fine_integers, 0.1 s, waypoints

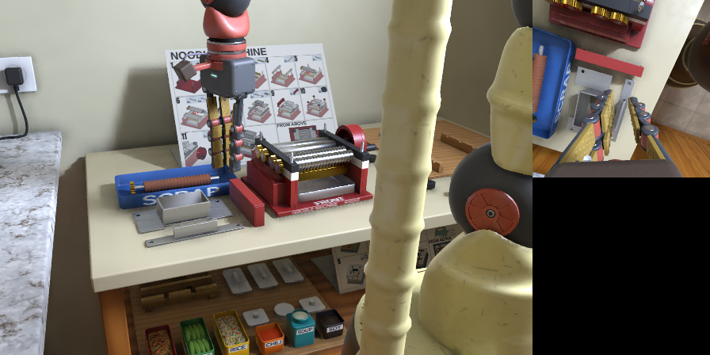R 429 230 133, 3 0 -100, -92 -39 -3, 22. Camera -359 430 432, 87 -30 -38, -32 -95 0
42876,23035,13335,-26027,17270,-414,2185

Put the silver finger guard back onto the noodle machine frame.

41559,27666,10170,-24046,20296,-20,2186
